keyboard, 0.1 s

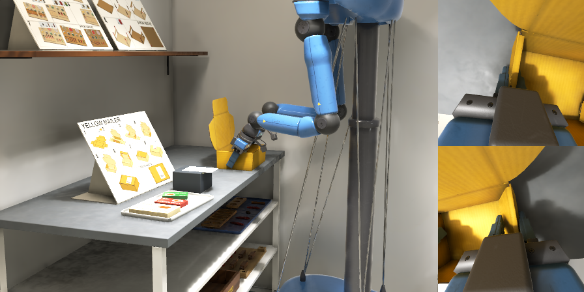R 120 445 2552, -50 86 12, 33 6 94, 34. L 50 467 2344, -47 87 15, 32 1 95, 13. Base. Camera 492, 0 16 99, 100 0 0

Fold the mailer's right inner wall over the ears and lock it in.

R> d1 f6 w1 i2 x1 L> x9
